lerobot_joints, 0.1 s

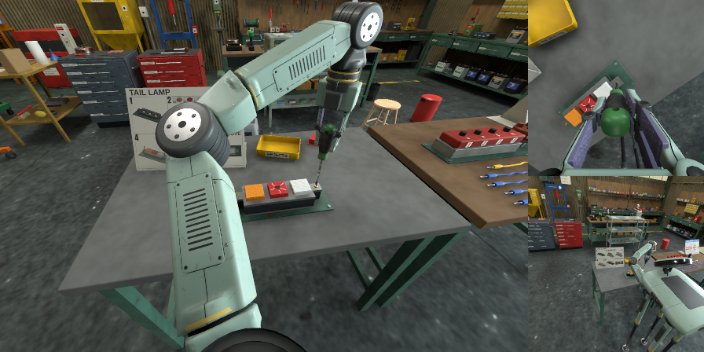R joints -18 112 71 80 71 112 -33, 694 -229 220, 1 1 -100, -60 -80 -2, 31. Torso joints 617. Base. Head -7 40. Camera 241 -10 496, 76 -9 -64, -11 -99 0
{"j1.pos": -17.7, "j2.pos": 112.3, "j3.pos": 70.6, "j4.pos": 80.5, "j5.pos": 70.8, "j6.pos": 112.0, "j7.pos": -33.1, "grip.pos": 26, "t1.pos": 616.7, "forward.pos": 0.0, "left.pos": 0.0, "turn_left.pos": 0.0, "pan.pos": -6.6, "tilt.pos": 40.1}

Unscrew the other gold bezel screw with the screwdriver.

{"j1.pos": -17.5, "j2.pos": 110.9, "j3.pos": 68.8, "j4.pos": 81.2, "j5.pos": 72.4, "j6.pos": 113.0, "j7.pos": -5.4, "grip.pos": 22, "t1.pos": 616.6, "forward.pos": 0.0, "left.pos": 0.0, "turn_left.pos": 0.0, "pan.pos": -6.5, "tilt.pos": 40.1}
